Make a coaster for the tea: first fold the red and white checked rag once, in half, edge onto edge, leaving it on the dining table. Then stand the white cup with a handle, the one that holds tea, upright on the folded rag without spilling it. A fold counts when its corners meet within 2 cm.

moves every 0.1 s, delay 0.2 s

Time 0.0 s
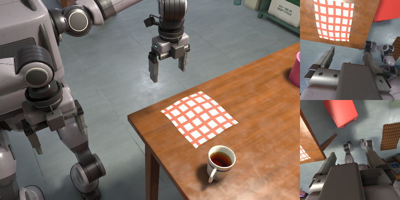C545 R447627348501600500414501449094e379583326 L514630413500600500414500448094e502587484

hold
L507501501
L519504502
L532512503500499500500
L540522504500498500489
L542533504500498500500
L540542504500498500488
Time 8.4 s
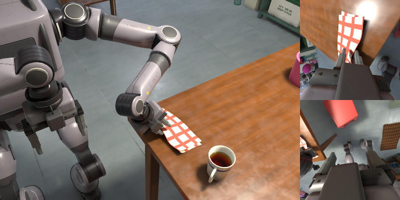C545 R447627348501600500414501449094e379583326 L511672395548582532432557455027e513619444

L503464503491499514534
L507468504490499516500
L506478504492500513500
L504490502
hold
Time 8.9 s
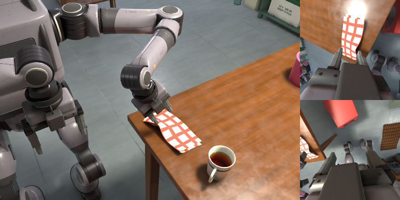C545 R447627348501600500414501449094e379583326 L510653395530593520423536448061e514604454

L500500499
hold
L500500500
hold
hold
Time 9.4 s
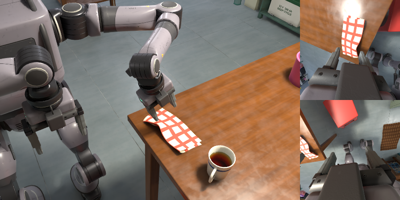C545 R447627348501600500414501449094e379583326 L511652395527594519422533448061e514604454

L503503497500508502504
L506506494501517504511
L508509493501525507500
L506510494501531508519
L505511495501534508500
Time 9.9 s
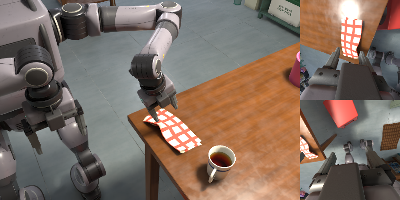C545 R447627348501600500414501449094e379583326 L512654393526595515413530461070e514605456

L503512495501536509507
L502512496501537509500
L500512496501536509506
L500512497501536508500
L500513498501536509500e499499504
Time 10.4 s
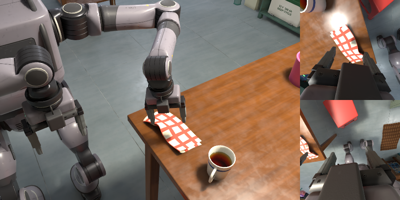C545 R447627348501600500414501449094e379583326 L514660391517599503404516522093e513606461

L499513499501534508500e500497502
L499514499501532508500
L499517500501526506500
L499521500501518504500
L500524500500510502500
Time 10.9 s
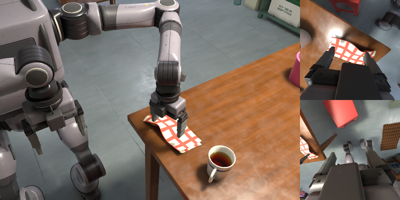C545 R447627348501600500414501449094e379583326 L514667390502600499432502573093e513606462

L500525500
L500521500500500500500
L500515500
L500508500
L500502500
